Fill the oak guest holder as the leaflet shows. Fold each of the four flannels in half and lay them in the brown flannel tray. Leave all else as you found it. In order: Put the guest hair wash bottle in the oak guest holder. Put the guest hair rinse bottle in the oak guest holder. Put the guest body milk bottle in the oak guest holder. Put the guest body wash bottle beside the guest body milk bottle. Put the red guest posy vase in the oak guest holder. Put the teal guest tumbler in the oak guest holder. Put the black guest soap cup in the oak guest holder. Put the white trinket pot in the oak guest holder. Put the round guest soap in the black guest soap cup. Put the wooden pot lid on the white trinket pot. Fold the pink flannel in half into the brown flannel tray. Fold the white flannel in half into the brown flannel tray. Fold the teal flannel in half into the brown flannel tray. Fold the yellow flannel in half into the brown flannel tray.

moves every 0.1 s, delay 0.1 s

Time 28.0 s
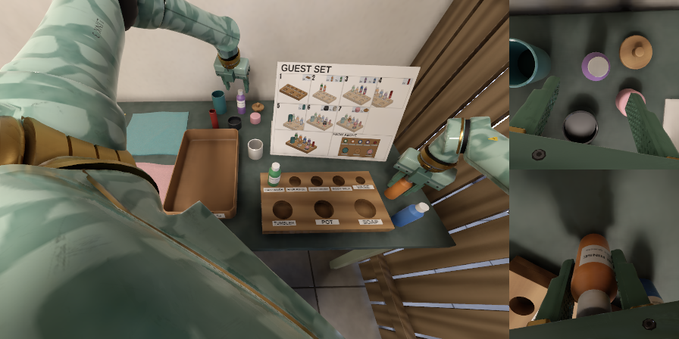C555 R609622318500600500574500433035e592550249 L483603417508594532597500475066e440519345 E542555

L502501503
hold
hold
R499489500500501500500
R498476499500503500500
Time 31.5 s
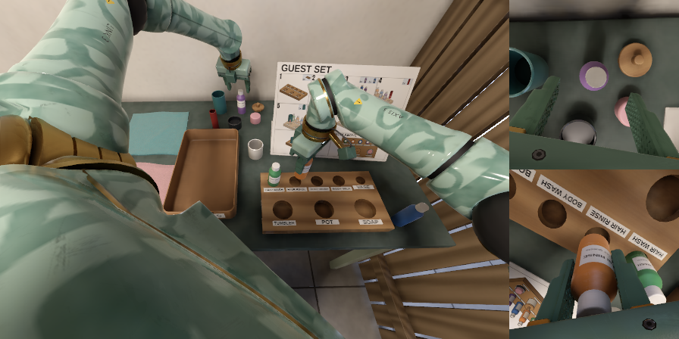C555 R533605325500600500430500429035e571545262 L484604419508594533597500475066e443521346 E542555

R495517500500503500500
R498513500500502500500
R499507499
hold
hold
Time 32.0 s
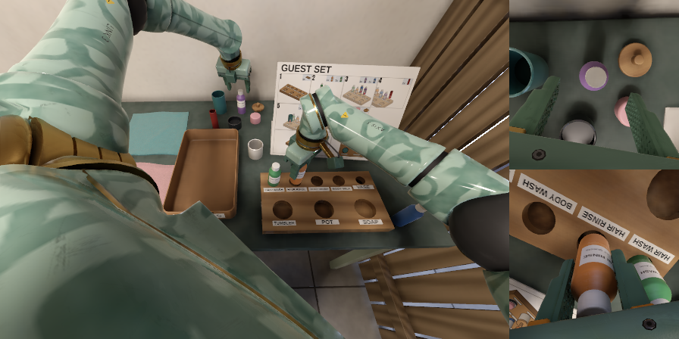C555 R532612325500600500427500432035e568550263 L484604419508594533597500475066e443521346 E542555

hold
R500501501
R500502502
R500504501
R500505500
R500505499
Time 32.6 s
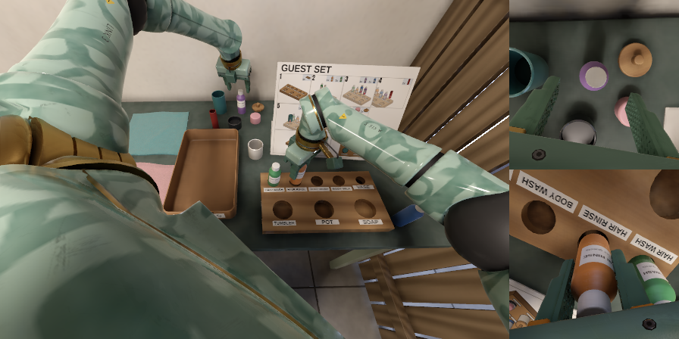C555 R532613326500600500427500432035e567550263 L484604419508594533597500475066e443521346 E542555

R500505499
R500505499
R500505500
R500505500
R500505499
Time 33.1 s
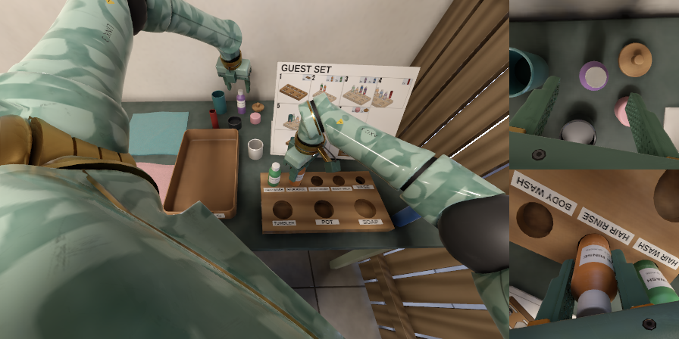C555 R532616326500600500427500432035e567552263 L484604419508594533597500475066e443521346 E542555

R500505499
R500504499
R500503500
hold
hold
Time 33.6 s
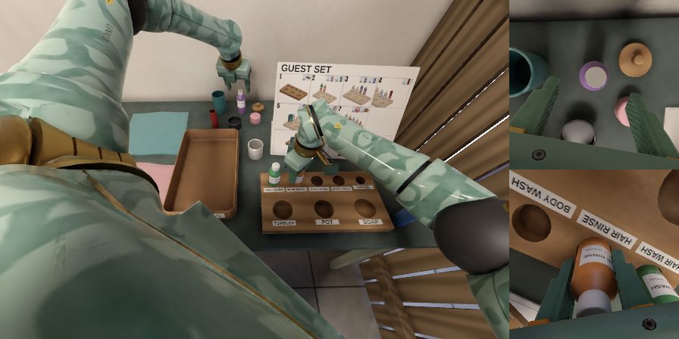C555 R532619326500600500427500432035e566554263 L484604419508594533597500475066e443521346 E542555

hold
R500499499500500500522
hold
hold
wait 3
R500488499
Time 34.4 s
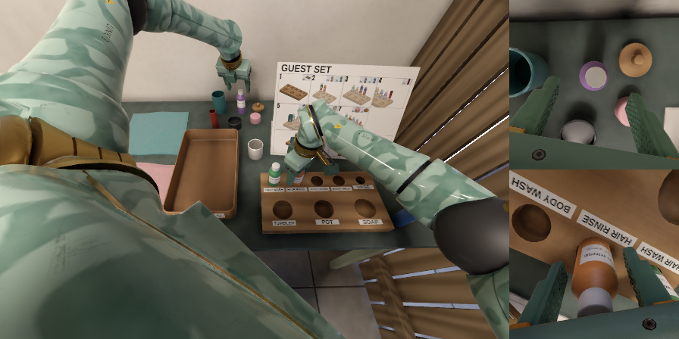C555 R532619326500600500427499432057e566554263 L484604419508594533597500475066e443521346 E542555

R500475499501499499500
R501463499
R501459499500498500503
R502464499
R503475498500497500500e505488499
